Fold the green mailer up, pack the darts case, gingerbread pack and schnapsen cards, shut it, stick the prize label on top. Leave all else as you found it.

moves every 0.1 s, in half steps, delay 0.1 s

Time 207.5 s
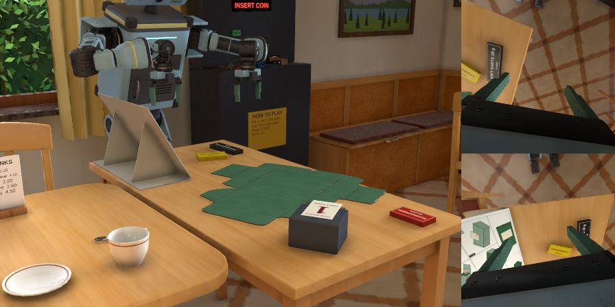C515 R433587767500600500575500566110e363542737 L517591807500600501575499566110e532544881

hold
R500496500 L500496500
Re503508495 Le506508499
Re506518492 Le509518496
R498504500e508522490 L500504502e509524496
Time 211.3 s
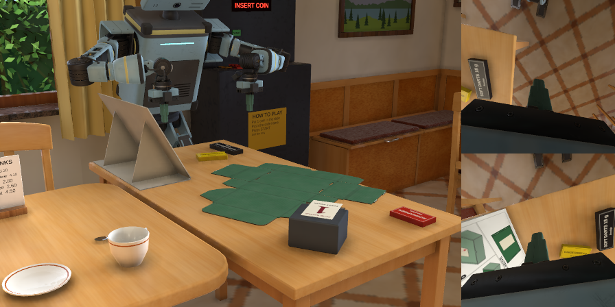C515 R432604760500600500584500554000e355552753 L520605816500600500584500554000e559555883

B509531470
B510533469
B510534468
B510535467
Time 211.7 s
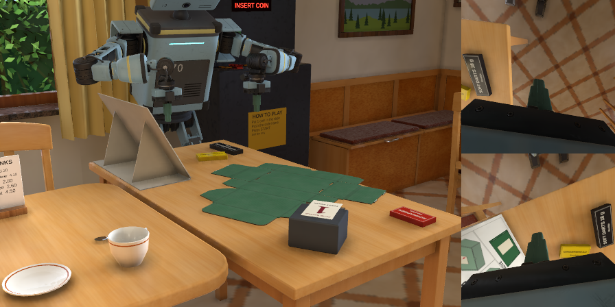C515 R435604763500600500589500545000e359552766 L529604810500600500589500545000e576555872

B511535466
B511536465
B511538464
B512539464
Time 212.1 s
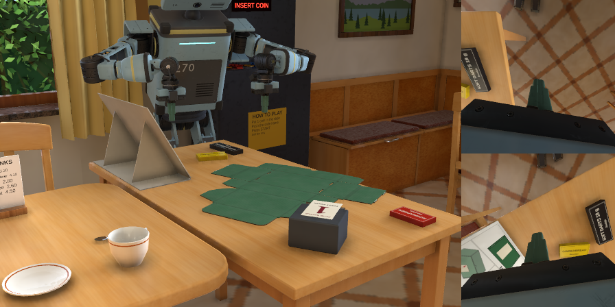C515 R438604766500600500593500537000e362552774 L536604804500600500593500536000e587555863

B512539463
B512539463
B512540462
B512540462
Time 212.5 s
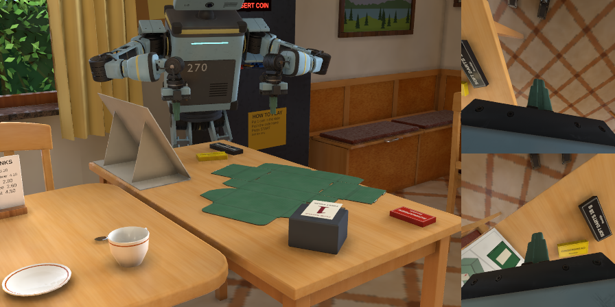C515 R444604769500600500597500525000e370552789 L546605795500600500597500524000e605555844

B512540462
B512540462
B512540462
B512540463
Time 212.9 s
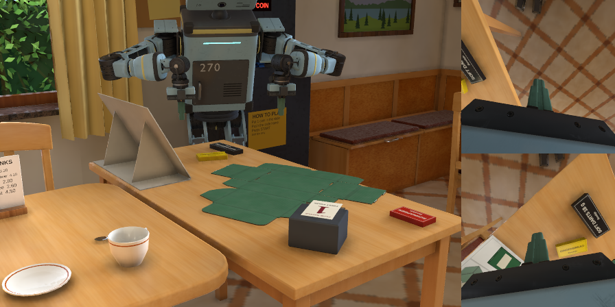C515 R448604772500600500599500515000e376552797 L552605787500600500599500514000e614555832

B512539463
B512539463
B512539463
B511538464
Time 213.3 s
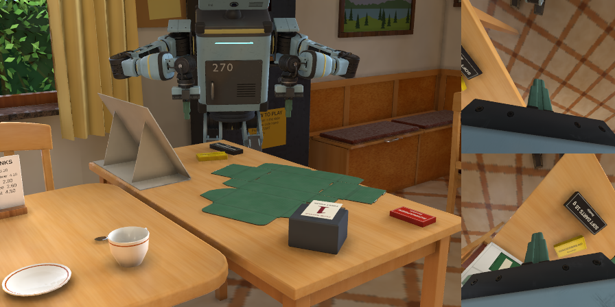C515 R454604773500600500600500503000e385552807 L559605777500600500600500503000e626555815

B511537465
B511536466
B511535467
B510534468
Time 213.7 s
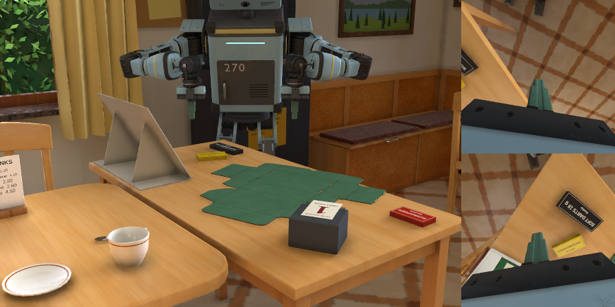C515 R459604775500600500600500491000e396552817 L564605765500600500600500491000e636555793

B510533469
B509531470
B509530471
B508529473
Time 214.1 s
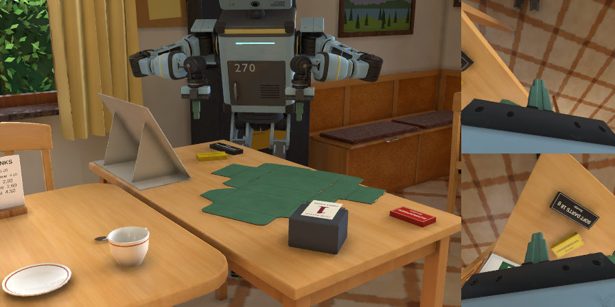C515 R463604775500600500599500483000e403552822 L567605757500600500599500483000e640555781

B508527475
B507525476
B507524477
B506522479
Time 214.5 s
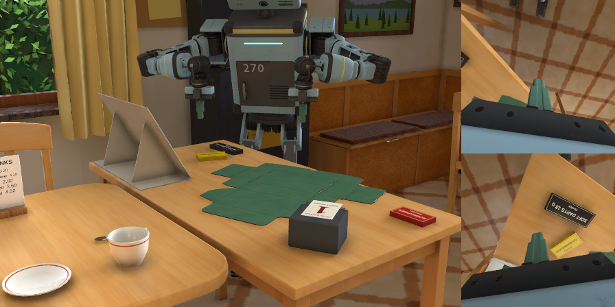C515 R467604775500600500597500475000e410552827 L569605749500600500597500475000e644555767

B506520481
B505518483
B505516485
B504514487
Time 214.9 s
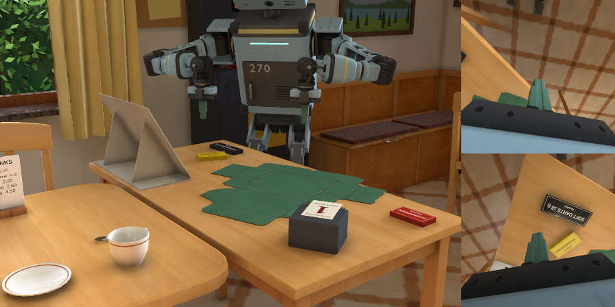C515 R470604775500600500595500470000e416552830 L570605743500600500595500469000e646555757

B503513488
B503511490
B502508492
B502505495
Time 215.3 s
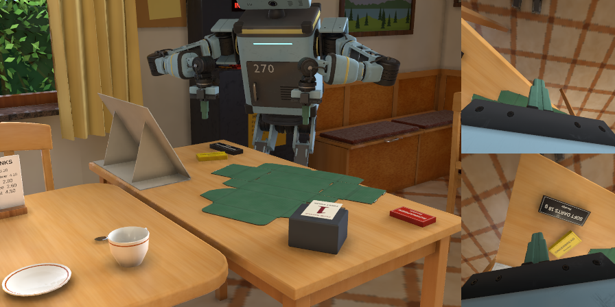C515 R472604775500600500594500466000e421552832 L571605739500600500594500466000e647555749

B501503497
B501502499
B503503499
B508507500
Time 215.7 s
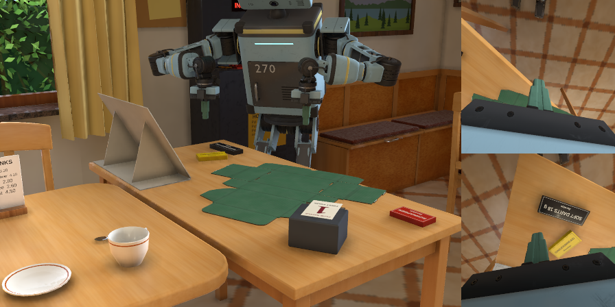C515 R472604775500600500594500465000e421552832 L571605738500600500594500465000e647555748

B515512500
B522517500
B528521499
B533525499
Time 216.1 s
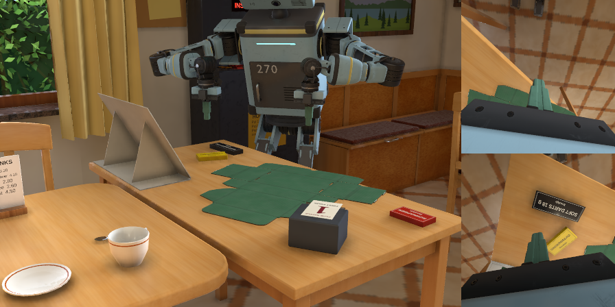C515 R475604768500600500594500465000e424552825 L573604731500600500594500465000e649555741

B538529499
B542532500
B544534500
B546535499
